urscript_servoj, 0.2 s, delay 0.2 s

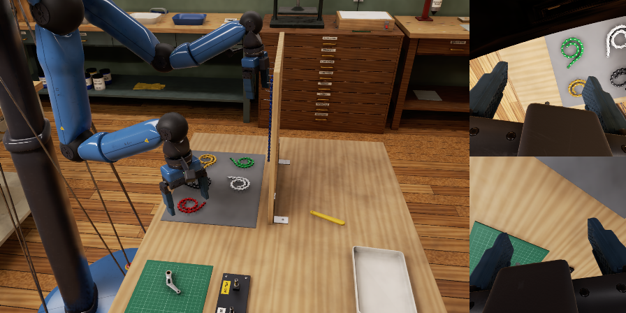R joints 36 -12 127 1 -110 -144, 315 -379 986, 9 -4 -100, 94 33 7, 94. L joints -23 44 74 0 -112 -26, 635 -17 1131, 11 -5 -99, -75 -65 -5, 94. Torso joints 806. Camera 214 -1231 1642, 23 82 -52, 96 -27 -1
servoj([0.6215, -0.2070, 2.2156, 0.0185, -1.9145, -2.5149]) # right
rq_move(0) # right
servoj([-0.3955, 0.7671, 1.2992, 0.0059, -1.9490, -0.4614]) # left
rq_move(0) # left
set_torso([0.806])

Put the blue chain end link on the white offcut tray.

servoj([0.4710, -0.2037, 2.3352, 0.0400, -1.8900, -2.5106]) # right
rq_move(163) # right
